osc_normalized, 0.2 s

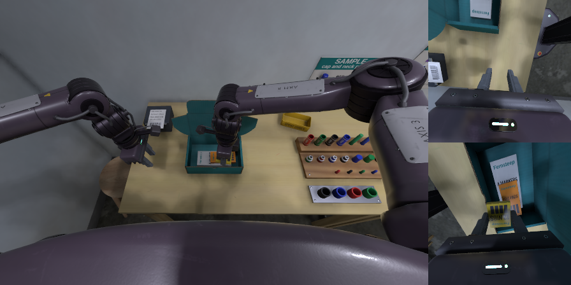R 440 -39 915, 0 0 -100, 98 -17 0, 49. L 400 225 971, 0 -16 -99, -100 -1 0, 34. Base. Head 0 58. Camera 125 2 1523, 53 0 -85, 0 -100 0

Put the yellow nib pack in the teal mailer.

[0.094, 0.235, 0.004, -0.005, 0.003, 0.181, 0.17, 0.000, 0.000, 0.000, 0.000, 0.000, 0.000, 0.37, 0.000, 0.000, 0.000, 0.000, 0.000]
